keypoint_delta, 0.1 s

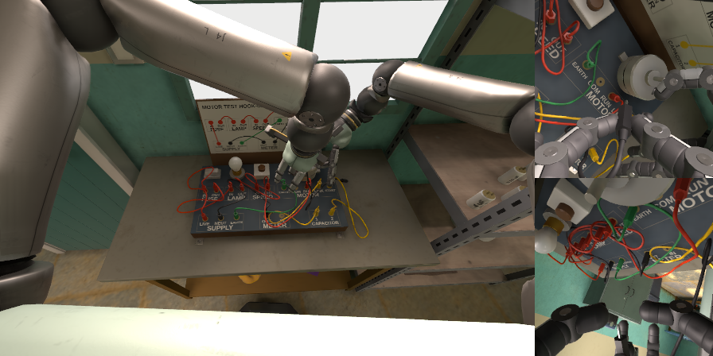R 117 477 425, -70 64 -33, 66 38 -65, 22, tips 0 -21 129, 23 102 129, 0 19 131, -23 98 133. L 89 432 378, 9 88 46, 58 -42 70, 5, tips 0 13 144, 23 -78 145, 0 -10 146, -23 -78 145. Base. Head 2 53. Camera 664, 0 80 60, 100 0 0

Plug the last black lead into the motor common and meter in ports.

R531494514511519513516513501t500500500i500500500m500500500r500505495 L499495497497502496503498504t500473485i500499500m500539474r500500500 B500500500
